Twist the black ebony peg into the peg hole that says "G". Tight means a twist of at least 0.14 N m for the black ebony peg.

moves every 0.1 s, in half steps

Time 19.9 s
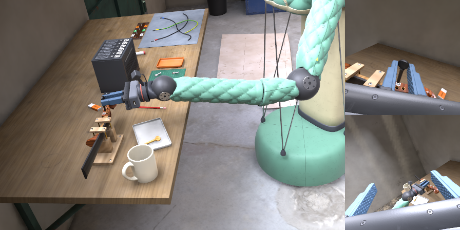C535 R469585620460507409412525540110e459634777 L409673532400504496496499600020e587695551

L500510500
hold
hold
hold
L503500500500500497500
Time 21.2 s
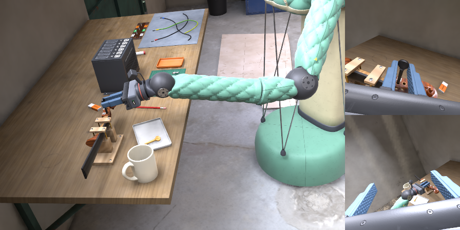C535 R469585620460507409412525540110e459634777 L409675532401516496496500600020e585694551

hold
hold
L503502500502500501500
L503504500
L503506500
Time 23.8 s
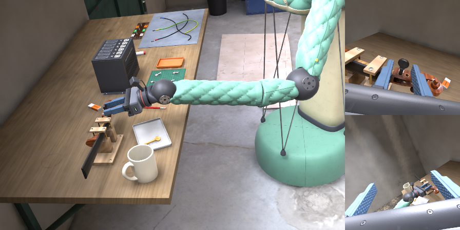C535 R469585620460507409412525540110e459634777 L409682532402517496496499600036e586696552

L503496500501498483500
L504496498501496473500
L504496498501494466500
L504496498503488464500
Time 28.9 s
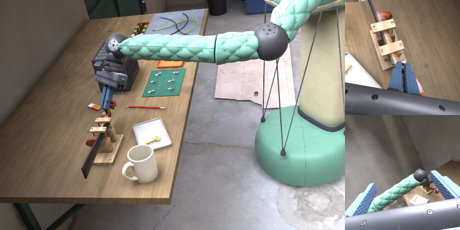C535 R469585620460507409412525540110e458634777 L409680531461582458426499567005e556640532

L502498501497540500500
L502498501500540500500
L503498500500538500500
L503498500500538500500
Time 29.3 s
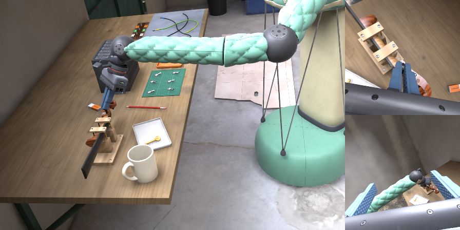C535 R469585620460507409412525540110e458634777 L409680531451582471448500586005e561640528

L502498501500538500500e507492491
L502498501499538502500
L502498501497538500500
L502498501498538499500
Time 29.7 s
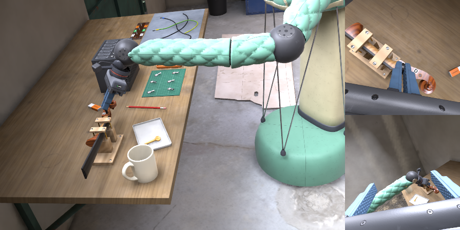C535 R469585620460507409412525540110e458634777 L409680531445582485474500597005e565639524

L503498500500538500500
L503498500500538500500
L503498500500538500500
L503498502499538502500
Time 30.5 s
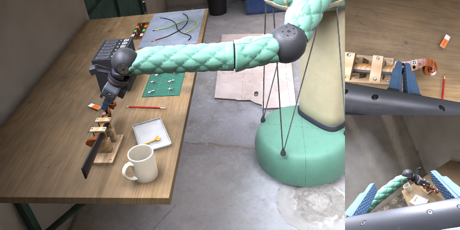C535 R469585620460507409412525540110e458634777 L409680532446582517528499596005e566639524

L504498501499534502500
L504498501500526500500
L503498500500516500500
L503496500
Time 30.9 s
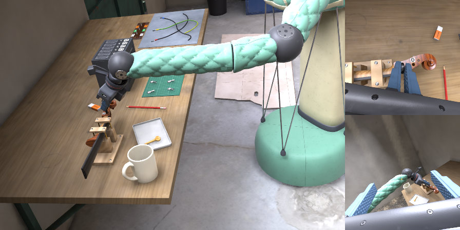C535 R469585620460507409412525540110e458634777 L409680532449582525544500590008e564639525

hold
L503494500
L503494500500504500500
hold
hold
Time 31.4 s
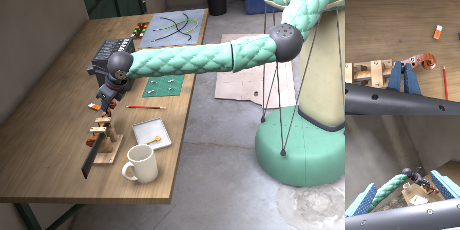C535 R469585620460507409412525540110e458634777 L409680532449582526545500589008e564639525

L503494500499502502528
hold
hold
hold
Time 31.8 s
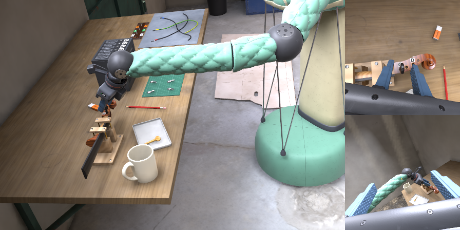C535 R469585620460507409412525540110e458634777 L409679532449582525545500589036e564639525

hold
hold
L503496500
L504488501
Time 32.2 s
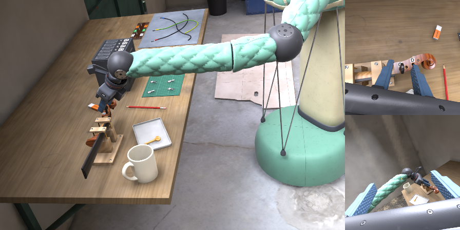C535 R469585620460507409412525540110e458634777 L409679532449582526546500589036e564639525

L504474501
L507460501
L512444501494498501500
L520436503489492501500
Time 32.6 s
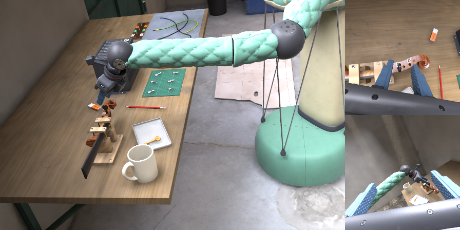C535 R469585620460507409412525540110e458634777 L410670533449583523545503589036e565635523

L528432504485490503500
L532436504482488504500
L531446506482488504500
L528458509485490503500
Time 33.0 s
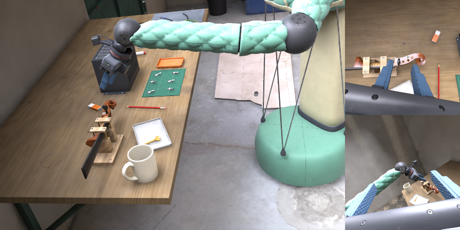C535 R469585620460507409412525540110e458634777 L416658534445583508536516592036e571629517

L524470506489492501500
L516484505493494499500
L510490503
hold
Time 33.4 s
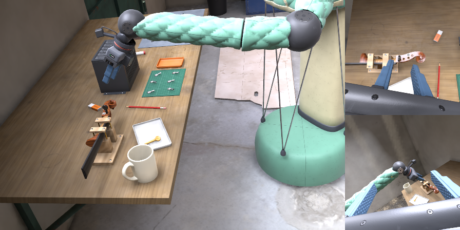C535 R469585620460507409412525540110e459634777 L419655535445583502533520592036e574626515

L504496498
hold
hold
hold
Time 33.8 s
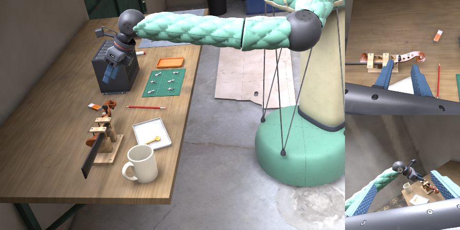C535 R469585620460507409412525540110e458634777 L419655535445583502533520592036e574626514

hold
hold
hold
hold
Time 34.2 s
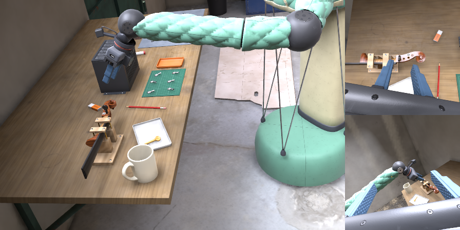C535 R469585620460507409412525540110e458634777 L419655535445583502533520592036e574626514

hold
hold
hold
hold
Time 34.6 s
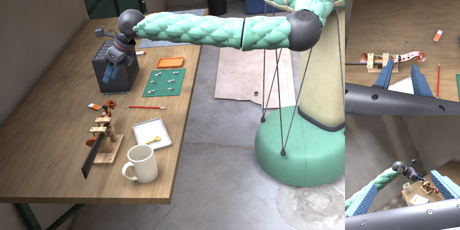C535 R469585620460507409412525540110e458634777 L419655535445583502533520592036e574626514

done
